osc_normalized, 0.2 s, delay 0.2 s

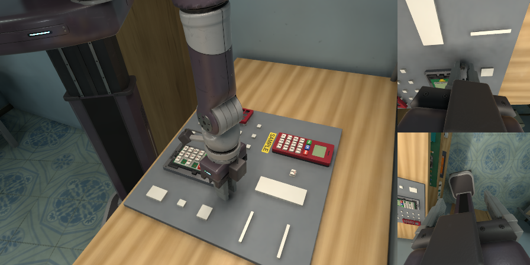R 341 -76 287, 0 0 -100, 0 -100 0, 94. L 326 422 39, 0 0 -100, 74 -67 0, 19. Base. Camera 716 427 572, -74 -9 -67, -1 99 -12

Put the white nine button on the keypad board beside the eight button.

[0.000, 0.000, 0.000, 0.000, 0.000, 0.000, -1.00, -0.001, -0.001, -0.003, 0.000, 0.000, 0.000, 0.59, 0.000, 0.000, 0.000]
